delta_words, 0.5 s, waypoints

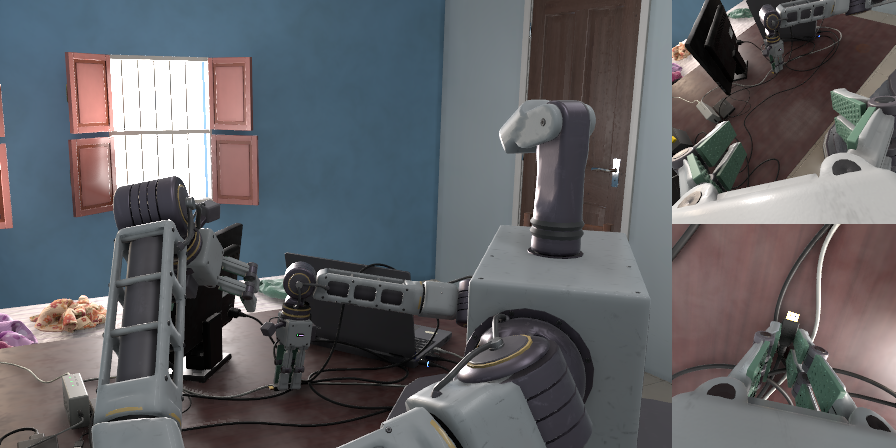R -105 639 1421, -12 99 -5, -39 0 92, 19. L -178 294 941, 15 67 72, 99 -4 -16, 112. Camera 668, 0 19 98, 100 -1 0

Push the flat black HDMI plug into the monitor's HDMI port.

R left 46 up 65 away 25 tipaway 1 cw 11 tipleft 3 close 8 L right 0 tipaway 0
